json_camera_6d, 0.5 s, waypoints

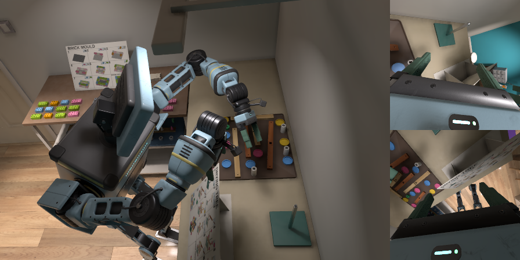R 77 119 1047, 12 65 75, -39 73 -56, 110. L 238 46 1195, 34 94 0, -50 19 -84, 110. Base. Camera 1274, -12 -65 -75
{"right": {"position": [0.077, 0.119, 1.047], "rotation": [0.911, 0.224, -0.347, -0.394, 0.726, -0.564], "gripper": 0.110}, "left": {"position": [0.238, 0.046, 1.195], "rotation": [0.794, -0.284, -0.538, -0.505, 0.186, -0.843], "gripper": 0.110}, "base": [0.000, 0.000, 0.000]}

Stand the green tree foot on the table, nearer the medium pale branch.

{"right": {"position": [0.077, 0.119, 1.046], "rotation": [0.911, 0.224, -0.348, -0.393, 0.726, -0.564], "gripper": 0.110}, "left": {"position": [0.277, 0.029, 1.221], "rotation": [0.682, -0.287, -0.672, -0.485, 0.511, -0.710], "gripper": 0.110}, "base": [0.000, 0.000, 0.000]}
